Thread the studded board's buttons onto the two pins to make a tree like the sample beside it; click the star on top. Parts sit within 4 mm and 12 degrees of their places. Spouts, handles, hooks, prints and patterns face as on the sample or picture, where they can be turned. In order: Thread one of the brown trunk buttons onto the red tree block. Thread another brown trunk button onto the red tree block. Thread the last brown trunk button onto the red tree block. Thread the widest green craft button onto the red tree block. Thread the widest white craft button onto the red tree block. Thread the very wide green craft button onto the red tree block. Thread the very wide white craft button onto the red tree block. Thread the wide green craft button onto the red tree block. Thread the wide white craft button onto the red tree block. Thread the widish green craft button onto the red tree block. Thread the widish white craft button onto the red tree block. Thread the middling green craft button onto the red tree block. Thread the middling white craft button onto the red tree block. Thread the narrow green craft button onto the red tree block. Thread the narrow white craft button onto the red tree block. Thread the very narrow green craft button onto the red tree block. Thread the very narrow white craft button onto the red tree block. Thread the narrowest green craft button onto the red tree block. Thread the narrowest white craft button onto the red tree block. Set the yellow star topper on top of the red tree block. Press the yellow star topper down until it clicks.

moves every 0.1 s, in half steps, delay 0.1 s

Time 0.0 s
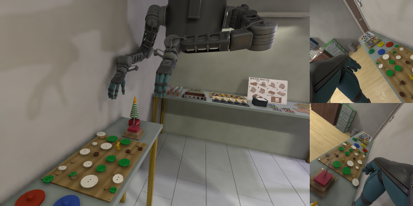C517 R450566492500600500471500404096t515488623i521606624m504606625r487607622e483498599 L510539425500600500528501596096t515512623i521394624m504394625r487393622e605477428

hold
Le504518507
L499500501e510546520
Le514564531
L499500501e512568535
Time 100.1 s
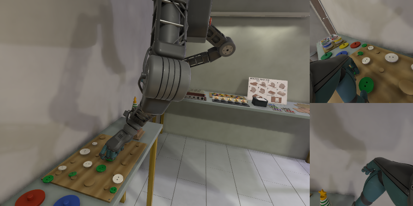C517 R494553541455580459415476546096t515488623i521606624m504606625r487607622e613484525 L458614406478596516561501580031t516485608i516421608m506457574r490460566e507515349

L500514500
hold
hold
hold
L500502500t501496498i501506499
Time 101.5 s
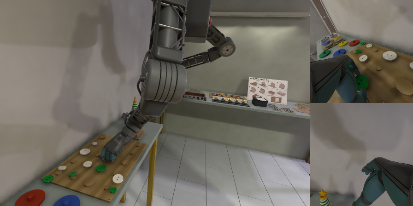C517 R494553541455580459415476546096t515488623i521606624m504606625r487607622e613484525 L457616407477596516559501580024t516480607i517426608m506456572r490460564e506517352

L500470500i501510497m500500497
L500488500m500500497r500500497
Lm500500497r500499497
hold
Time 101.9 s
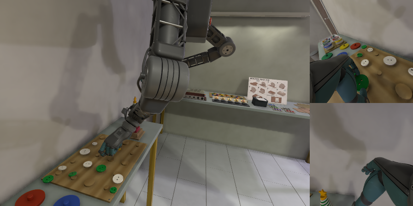C517 R494553541455580459415476546096t515488623i521606624m504606625r487607622e613484525 L457611407477596516559501580024t516480607i516426608m506456569r490460561e507515349

L500496500m500500497r500499497
L501474504500506500500
L502448511500514500500e489482472
L504430526500530500500m500499498r500499499e481474463
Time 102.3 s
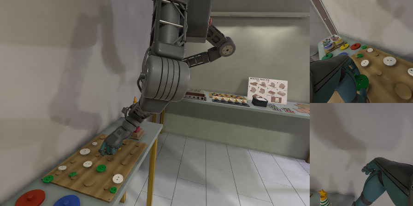C517 R494553541455580459415476546096t515488623i521606624m504606625r487607622e613484525 L457610407477596516560501580024t516480607i516426608m506456565r490459557e507514348

L506426540497544500500e475470460
L510432547497554500500
L510442553499558499500
L510450553499560499500
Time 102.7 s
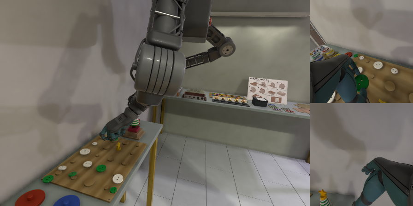C517 R494553541455580459415476546096t515488623i521606624m504606625r487607622e613484525 L459594415483596520580502560024t516480607i516426608m506455563r490457556e502509340

L511456554500560500500
L511462554500560500500
L510466556499562499500e460480488
L508468557499562499500e456482493
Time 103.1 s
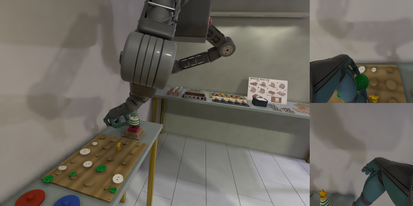C517 R494553541455580459415476546096t515488623i521606624m504606625r487607622e613484525 L462585426493597524598502521024t516480607i516426608m506455563r490457556e497504336

L509470559499560499500e458484498
L512472559499560499500e459488502
L512474562499562499500e456492507
L512476562499562499500e452496516
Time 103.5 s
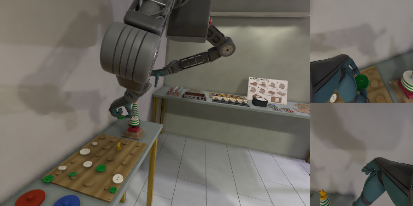C517 R494553541455580459415476546096t515488623i521606624m504606625r487607622e613484525 L464579438504597522598501478024t516480607i516426608m506455563r490457556e488501336

L513476566499560499500e446498524
L514480573500558500500e441504536
L515482577500558500500
L517488582499554499500
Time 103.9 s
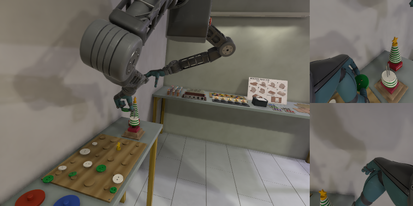C517 R494553541455580459415476546096t515488623i521606624m504606625r487607622e613484525 L467574451513598517580500439024t516480607i516426608m506455563r490457556e477501341

L515494580499548499500
L515504567499532499500
L510510544500516500500
L506510522
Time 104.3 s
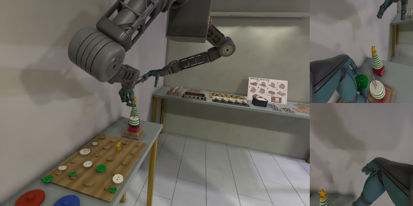C517 R494553541455580459415476546096t515488623i521606624m504606625r487607622e613484525 L471573467519598511556499417024t516480607i516426608m506455563r490457556e466504353

hold
L500500500
hold
L504500502499498499500
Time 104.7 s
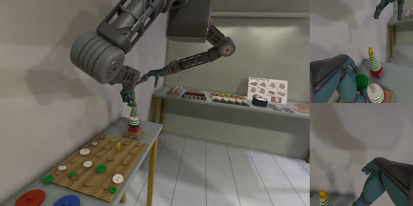C517 R494553541455580459415476546096t515488623i521606624m504606625r487607622e613484525 L472574470519598510554499416024t516480607i516426608m506455563r490457556e466506356

L514506509496490493500
L524510518494482487500
L523512517494484490500
L512512508
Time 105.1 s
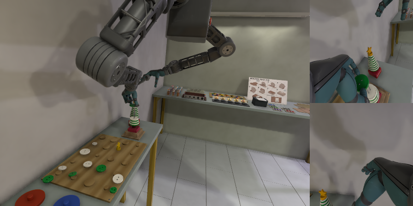C517 R494553541456580459415476546096t515488623i521606624m504606625r487607622e613484525 L475576472524597509560493421024t516480607i516426608m506455563r490457556e468508358

L503510500
L503508500
L501508501
L500508500
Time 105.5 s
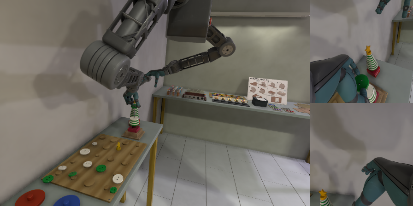C517 R494553541456580459415476546096t515488623i521606624m504606625r487607622e613484525 L476578473524597509562492422024t516480607i516426608m506455563r490457556e469510360

hold
hold
hold
L500516500
L500536500
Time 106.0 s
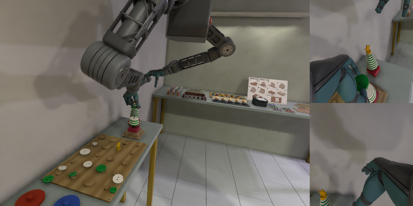C517 R494553541455580459415476546096t515488623i521606624m504606625r487607622e613484525 L476578473524597509562492422024t516480607i516426608m506455563r490457556e470510360

L500558500e508510512
L500570500e509512516
L500560500
L501540499
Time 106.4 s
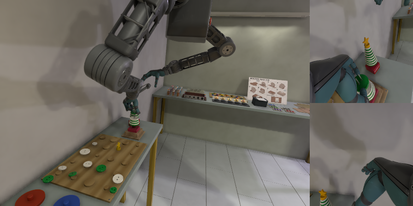C517 R494553541455580459415476546096t515488623i521606624m504606625r487607622e613484525 L476589473524597509562492422024t516480607i516426608m506455563r490457556e471512363

L499518499
L500506500
hold
L500500500
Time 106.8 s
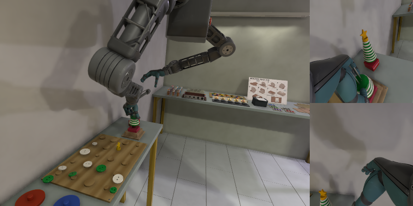C517 R494553541455580459415476546096t515488623i521606624m504606625r487607622e613484525 L476594472524597509562492422024t517480607i516426608m506455563r490457556e473514364

Lt500492498i501508498
Lt500497499i500503499
L499496499t499501500i500499500
L488488489t499503501i500497500
L473480473500498500500t500504502i500496500
L452482446501488501500t500503501i499496501m500500502r500501502
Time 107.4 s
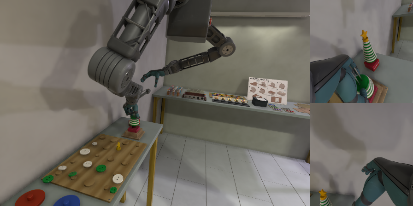C517 R494553541456580459415476546096t515488623i521606624m504606625r487607622e613484525 L476593472524597509562492422026t516481607i516425608m506455563r490457556e472513363

L441488424503478500500m500501506r500501505
L438498413504466502500t500501499m500500506r500502506e521468428
L436504413504458502500m500500506r500501506
L441510416504454502500m500500505r500501505
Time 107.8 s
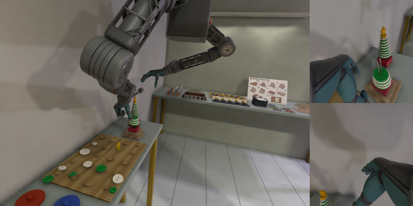C517 R494553541455580459415476546096t515488623i521606624m504606625r487607622e613484525 L464591458522597514572494431031t516484608i516421609m506456568r490459560e473507351

L442514417505452503500m500501504
L447518419505450503500r500500502
L449522422505448503500m500500501
L448524423505448503500m500500501e539498481
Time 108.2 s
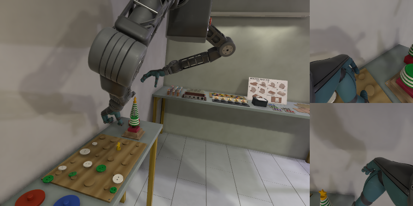C517 R494553541456580459415476546096t515488623i521606624m504606625r487607622e613484525 L452593442514596524591497459031t516485608i516421609m506457573r490460565e483504341

L448526423505450503500
L446528422505450503500
L448532423504452502500
L445538420504456502500e520508501
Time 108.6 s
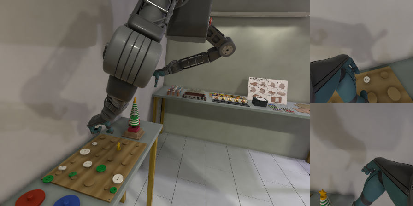C517 R494553541455580459415476546096t515488623i521606624m504606625r487607622e613484525 L440598426502595531600500493031t516485608i516421609m506457574r490460566e490504337

L444542422503460503500e511510506
L454544439503472503500
L468540464501484501500
L483524483
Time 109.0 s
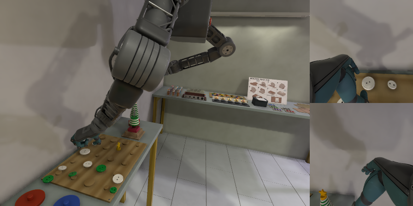C517 R494553541455580459415476546096t515488623i521606624m504606625r487607622e613484525 L429606411492594533598501520031t516485608i516421609m506457574r490460566e493506338

L493508495500498500500
hold
L500500500
L500502503
L498506518
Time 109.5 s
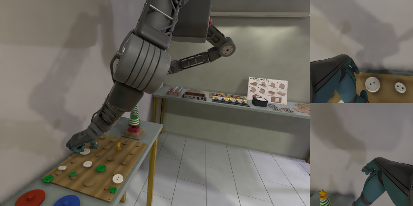C517 R494553541455580459415476546096t515488623i521606624m504606625r487607622e613484525 L427609409491594533597501523031t516485608i516421609m506457574r490460566e494507340

L492514534
L492526539
L494536529
L499534517
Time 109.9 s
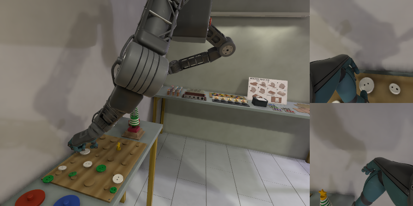C517 R494553541455580459415476546096t515488623i521606624m504606625r487607622e613484525 L426612414491594533597501523031t516485608i516421609m506457574r490460566e493511345

L500524506
hold
L499504499
hold
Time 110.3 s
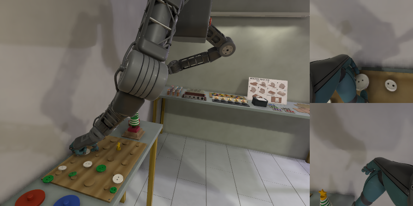C517 R494553541455580459415476546096t515488623i521606624m504606625r487607622e613484525 L426617416491594533597501523031t516485608i516421609m506457574r490460566e494514349

hold
Lt500496499i501506499
L499502501t500497500i500501500
Lt500496500i500503499m500500499r500500499
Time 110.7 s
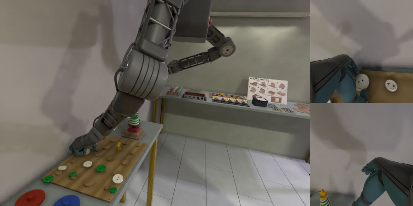C517 R494553541455580459415476546096t515488623i521606624m504606625r487607622e613484525 L426618416491594533597501523027t516483607i516424608m506457574r490460566e494514350

Lt501495499i501506499m500499500r500500501
Li501506499
L500498500t500498499i500502499r500500501
L500490500t500494498i501505498m500500497r500500497
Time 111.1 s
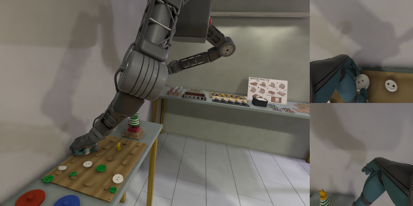C517 R494553541455580459415476546096t515488623i521606624m504606625r487607622e613484525 L425618416491594533597501523025t517481607i516426608m506456574r490460567e494514350

L501482499t500490497i501509496
L501468499m500500497r500500497e491482478
L500458500t501489497i502510497m500500497r500500497
L497468500m500500497r500500497
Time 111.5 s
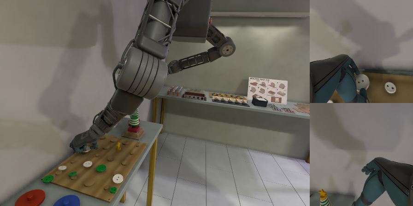C517 R494553541456580459415476546096t515488623i521606624m504606625r487607622e613484525 L426613416491594533597501523024t516480607i516426607m506456571r490460563e493513347

Lm500500497r500500497
Li501510497m500500497r500499497
hold
L503496500m500500497r500499497
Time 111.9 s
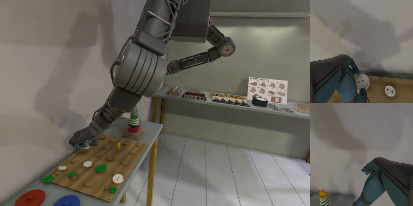C517 R494553541455580459415476546096t515488623i521606624m504606625r487607622e613484525 L425610416491594533597501523024t516480607i517426607m506456567r490459559e492511345

L511476501
L522450504499504499500m500500497r500499498
L540426518499510499500
L557414537500516497500
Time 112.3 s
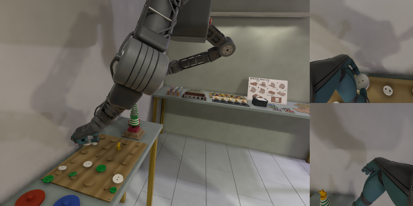C517 R494553541455580459415476546096t515488623i521606624m504606625r487607622e613484525 L428603417492594532598500522024t516480607i517426607m506456563r490458556e493508342

L568414555502520496500e495470470
L569422565500522494500e490482482
L569432575500524494500e490496498
L572442581500526494500
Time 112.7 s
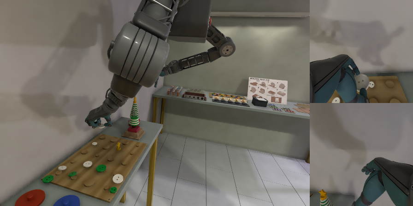C517 R494553541455580459415476546096t515488623i521606624m504606625r487607622e613484525 L440588426498594533599498510024t517480607i517426607m506456563r490458556e492502335

L570448585500528494500
L571454589500528494500
L573462593500526494500e495534542
L573468593500524494500
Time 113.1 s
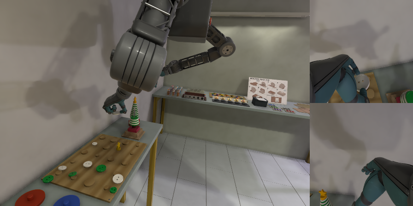C517 R494553541455580459415476546096t515488623i521606624m504606625r487607622e613484525 L458576446509594532599494489024t517480607i517426607m506456563r490458556e492506339

L568478592500520494500
L566492583500516494500
L549504564
L532508539500504500500e509522535
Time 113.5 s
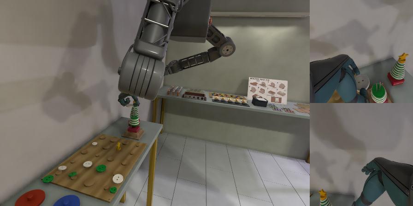C517 R494553541455580459415476546096t515488623i521606624m504606625r487607622e613484525 L472573464517594530597490476024t517480607i517426607m506456563r490458556e493515351

L516508518e502510517
hold
hold
hold
hold
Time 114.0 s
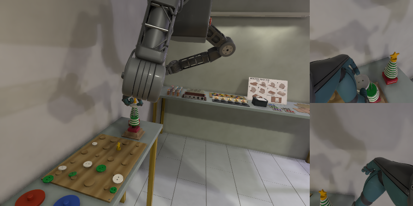C517 R494553541455580459415476546096t515488623i521606624m504606625r487607622e613484525 L475574467517594530596491475024t517480607i517426607m506456563r490458556e494517355

L503508516504504499500
L507514532507508496500
L507514529506508497500
L503510516
L501510504
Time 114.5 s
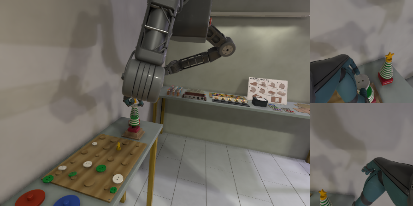C517 R494553541455580459415476546096t515488623i521606624m504606625r487607622e613484525 L476576472520593532595490471024t517480607i517426607m506456563r490458556e494519358

L500508503
L500508500
L500508500
hold
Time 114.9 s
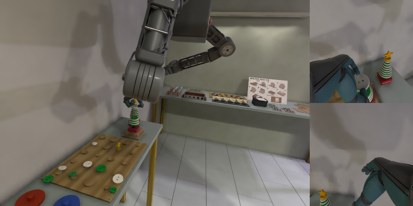C517 R494553541455580459415476546096t515488623i521606624m504606625r487607622e613484525 L476578472520593532595490471024t517480607i517426607m506456563r490458556e494519359

hold
L500500500
hold
L500502500
L500514500
L500530500
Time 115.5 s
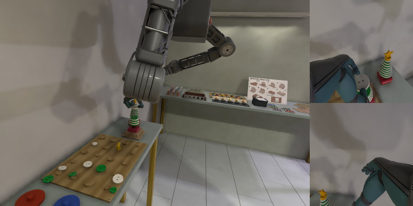C517 R494553541455580459415476546096t515488623i521606624m504606625r487607622e613484525 L476579472520593532595490471024t517480607i517426607m506456563r490458556e495519359

L500550500
L500562500e501506513
L501556499
L499538499
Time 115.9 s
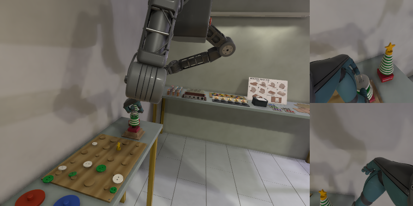C517 R494553541455580459415476546096t515488623i521606624m504606625r487607622e613484525 L476588472520593532595490471024t517480607i517426607m506456563r490458556e495520361

L501518499
hold
hold
Lt500492498i501508498m500499500r500499500
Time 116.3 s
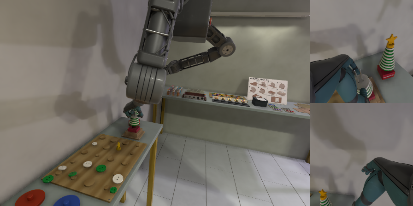C517 R494553541455580459415476546096t515488623i521606624m504606625r487607622e613484525 L476593472520593532595490471024t517480607i517426607m506456563r490458556e496521362

L500498500t500497499i500503499m500499500r500499500
Lt499501500i500499500m500501500r500501500
Lt499503501i500497500m500501500r500501500
Lt499504502i500497500
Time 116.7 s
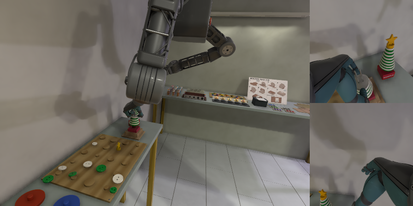C517 R494553541455580459415476546096t515488623i521606624m504606625r487607622e613484525 L476593472520593532595490471025t516481607i516425608m506456563r490458556e496521362

Lt501502500
Lt500501499i499498500m500501505r500501504
Lm500500506r500502506
Lt500501500i500499500m500500506r500502506
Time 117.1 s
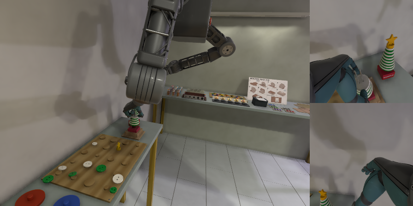C517 R494553541455580459415476546096t515488623i521606624m504606625r487607622e613484525 L476593472520593532595490471029t516484607i516422608m506457566r490459558e496521362

Lt500501500m500500506r500501506
L499498499m500500505r500500504
L495490486m500500504
L491484465
